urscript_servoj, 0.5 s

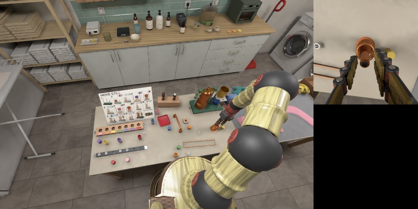R joints 37 32 42 83 0 24 125, 472 -329 922, -1 1 -100, 31 -95 -1, 33. Torso joints 417. Base. Camera 48 184 1895, 53 -2 -84, -3 -100 0
servoj([0.6410, 0.5502, 0.7297, 1.4427, -0.0031, 0.4267, 2.1855])
rq_move(191)
set_torso([0.417])
set_base([0.000, 0.000, 0.0000])

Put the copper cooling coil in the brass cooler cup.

servoj([0.6409, 0.5628, 0.7319, 1.4348, -0.0026, 0.4207, 2.1855])
rq_move(255)
